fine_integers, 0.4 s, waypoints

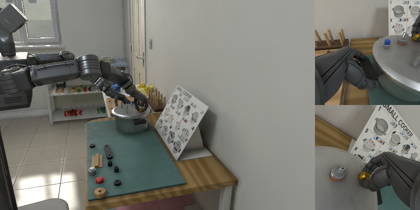R 659 -136 133, 0 0 -100, 87 -50 -1, 18, tips 14 24 104, 20 55 105, 5 55 106, -8 33 49, -18 33 44. L 611 53 91, 0 -64 -77, -100 -1 1, 60, tips 13 -10 104, 18 -82 105, 4 -83 105, -11 -78 102, -23 -79 90. Base. Camera 184 -1386 624, 40 86 -33, 91 -42 0
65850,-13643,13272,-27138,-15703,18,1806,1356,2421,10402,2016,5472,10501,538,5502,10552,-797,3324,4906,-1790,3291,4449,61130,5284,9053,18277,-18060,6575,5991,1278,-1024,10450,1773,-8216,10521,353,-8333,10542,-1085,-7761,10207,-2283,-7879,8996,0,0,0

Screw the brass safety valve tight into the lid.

65837,-13564,13512,-29996,-9385,48,2015,1354,2303,10407,2018,5516,10448,533,5548,10501,-807,3338,4926,-1747,3286,4474,61083,5354,9070,18267,-18065,6588,4543,1288,-1852,10394,1684,-7674,10644,351,-8123,10548,-1076,-7702,10208,-2274,-7885,8993,2,-8,-9
